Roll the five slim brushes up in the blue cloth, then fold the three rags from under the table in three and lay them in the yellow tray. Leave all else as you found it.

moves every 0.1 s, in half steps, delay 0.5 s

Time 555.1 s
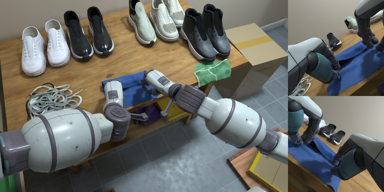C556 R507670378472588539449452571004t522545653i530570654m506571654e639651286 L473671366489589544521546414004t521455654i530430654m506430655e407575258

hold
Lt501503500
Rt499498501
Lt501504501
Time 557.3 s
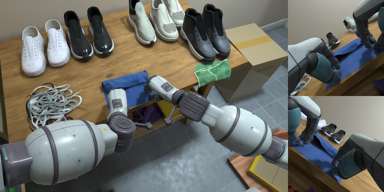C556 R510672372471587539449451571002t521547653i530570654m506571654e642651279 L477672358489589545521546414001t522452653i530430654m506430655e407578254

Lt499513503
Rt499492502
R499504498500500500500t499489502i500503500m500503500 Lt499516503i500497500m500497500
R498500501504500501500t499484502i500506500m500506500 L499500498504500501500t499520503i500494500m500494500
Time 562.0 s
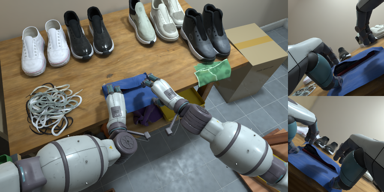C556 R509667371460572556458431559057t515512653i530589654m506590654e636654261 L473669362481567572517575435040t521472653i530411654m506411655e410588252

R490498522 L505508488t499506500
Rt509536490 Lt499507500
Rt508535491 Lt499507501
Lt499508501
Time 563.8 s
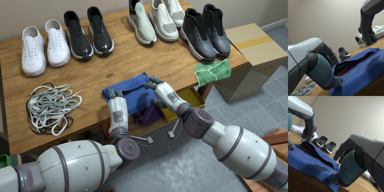C556 R512668370460570559460429558046t521523654i530589654m506590654e640653259 L475669358481567572517575436040t522472653i530411654m506411655e410588250

R505486490t505527494 L507498473t499506500
R511496482506500505500t498494501 L508502471502500501500t500503500
R516498478506500505500t495478505 L507504469t500502500e498504488
R518500476506500505500t495477504 L509504468502500501500t500501500e499504490
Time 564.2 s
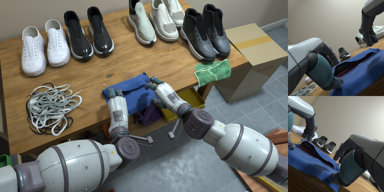C556 R512669369460570559460429558044t521525654i530589654m506590654e644652263 L475668358481567572517574435044t521476654i530411654m506411655e410588250

R516502476505500503500t497486502e504494457 L508504471t500497500e501506489
R514506477e512492471 L510508472502500499500t500494499e503510489
R513510480e508494471 L512512476e503510491
R512512478e500494465 L512514478t500496500e504512493
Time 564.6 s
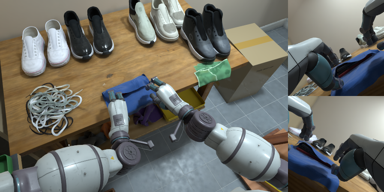C556 R513667367458567561462426555019t526550648i530589654m506590654e643652257 L475667353480566573517575436047t521478654i530411654m506411655e409588247

R510516478e502494470 L512514476e505512494
R507516483e504496480 L512516478
R505522490e504498493 L508522485
R501526498e502500501 L503526495
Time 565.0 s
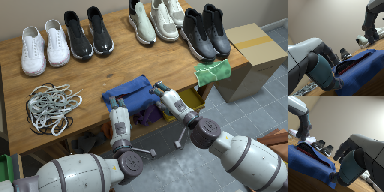C556 R517668362457565563463424553041t522528653i530589654m506590654e644651247 L477668346480565574517576438046t521477654i530411654m506411655e409590244

R499526502e497500505 L498528501
R497526505e492502502 L499530502
R497522503e494502500 L499524502
R499514502e496502501 L499516502
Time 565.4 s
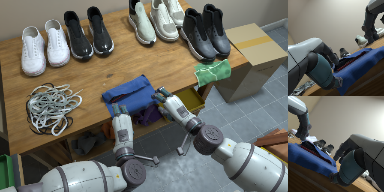C556 R519672357457565563463424553042t521527653i530589654m506590654e645650241 L480672341480565574517576438042t521473654i530411654m506411655e411593243

R501506502e499500502 L499506502
hold
hold
hold
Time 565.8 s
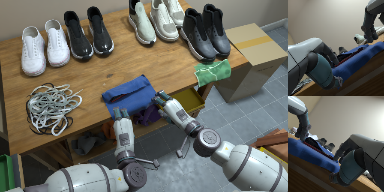C556 R519677358457565563463424553042t521527653i530589654m506590654e644650241 L480678341480564574517576438042t521473654i530411654m506411655e413596244

hold
hold
L501498498
L503494497
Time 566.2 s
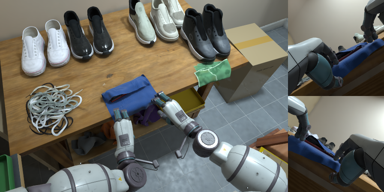C556 R519679358457565563463424553042t521527653i530589654m506590654e644650242 L480680341480564574517576438042t521473654i530411654m506411655e413596244

L503494495
L501496498
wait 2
R500490500e506500507 L501492502
R499480502e512500513 L501482502
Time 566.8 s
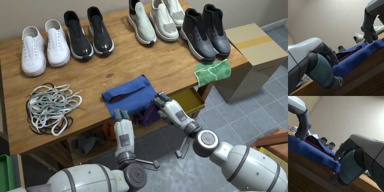C556 R519679358457565563463424553042t521527653i530589654m506590654e644650242 L480679341480565574517576438042t521473654i530411654m506411655e413596244

R499470502e512500513 L499472502
R499464502e510498514 L499468502
R499460502e513498517 L499466502
R497460505e516498525 L499464502
R495466510e514500533 L497466505
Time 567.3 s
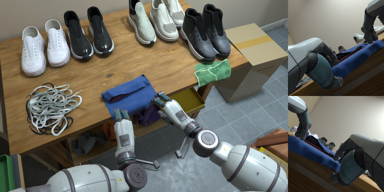C556 R519678358457565563463424553042t521527653i530589654m506590654e644650242 L480678341480565574517576438042t521473654i530411654m506411655e412596244

R491470517e508502539 L495466512
R485484525 L493478519
R481492533 L492488528
R479496535498500499500 L489494534498500501500
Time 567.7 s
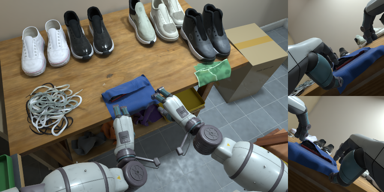C556 R518670359457565563463424553042t521527653i530589654m506590654e647650245 L480672341480565574517576438042t521473654i530411654m506411655e410592243

R479498535 L488498535498500499500e497490520
R479498535 L489498534498500499500
R481500533498500499500 L491498534
R481496533 L489496534498500501500
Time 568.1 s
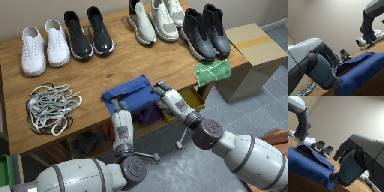C556 R517665362457565563463424553042t521527653i530589654m506590654e648650253 L479665343480565574517576438042t521473654i530411654m506411655e409589242

R481498533e487500548 L489500534498500499500
R481504533e486500544 L489506533
R483510532499498498500e483502534 L488510531
R487512525e482504518 L490512524
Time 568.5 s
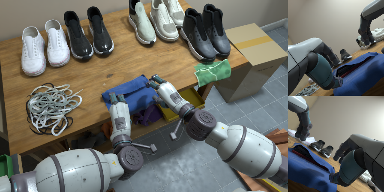C556 R512664370457566562463425554042t521527653i530589654m506590654e644652265 L477665351481566573517575436042t521473654i530411654m506411655e408587247

R490508516e488502510 L494508514
R496504507e493500504
Re498500501
hold
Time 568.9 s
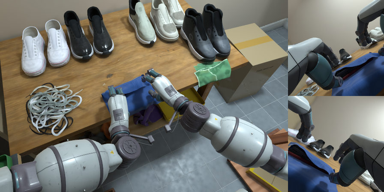C556 R508664377458566562463425555042t521527653i530589654m506590654e642652272 L475665358481567572517575436042t521473654i530411654m506411655e409587249

L501500502
hold
hold
L500502500
